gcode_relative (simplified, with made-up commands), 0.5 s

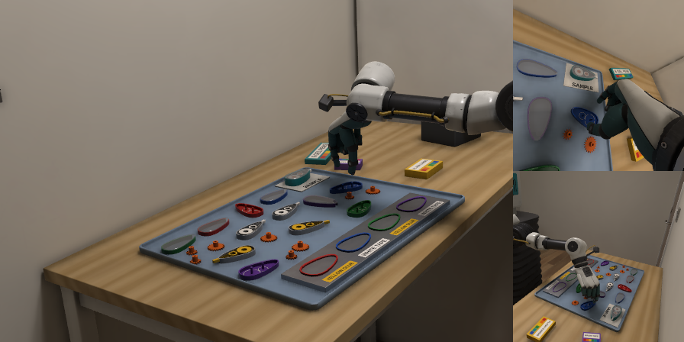R 629 -238 62, 0 0 -100, 83 -56 0, 29, tips 15 16 124, 15 77 125, 6 44 74, -10 40 66, -22 39 59. Base. Camera -22 1088 546, 53 -79 -31, -84 -53 -8

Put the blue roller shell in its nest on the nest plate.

G91 G1 X-4.0 Y-2.6 Z-6.4 A0.0 B0.0 C0.0 S29.2
